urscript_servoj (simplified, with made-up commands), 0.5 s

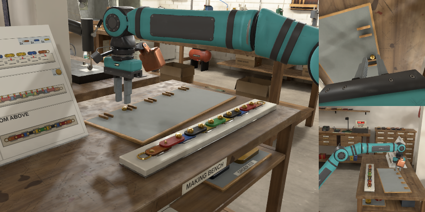R joints 5 34 56 0 90 98, 977 -85 48, 0 0 -100, 97 -22 0, 25. Camera 512 704 333, 38 -87 -32, -91 -41 2
servoj([0.0930, 0.5882, 0.9765, 0.0025, 1.5701, 1.7029])
rq_move(198)

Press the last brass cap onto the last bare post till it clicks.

servoj([0.0936, 0.5862, 1.0222, 0.0025, 1.5269, 1.7023])
